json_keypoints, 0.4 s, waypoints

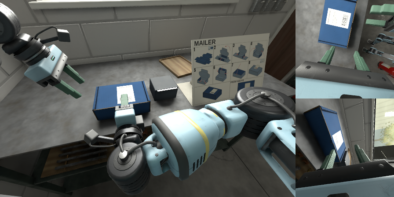R 460 109 134, 93 29 -21, 20 6 98, 60. L 481 270 187, 20 -32 -92, -95 -30 -10, 60. Base. Head 6 44. Camera 204 8 428, 71 7 -70, 10 -100 0
{"right": {"points": [348.2, 73.8, 159.8, 451.8, 106.7, 95.0, 468.2, 111.4, 173.5]}, "left": {"points": [456.9, 308.5, 298.2, 443.1, 257.5, 183.3, 518.9, 281.7, 191.3]}, "base": [0.0, 0.0, 0.000], "head": [0.100, 0.775]}

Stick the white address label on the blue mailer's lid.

{"done": true}
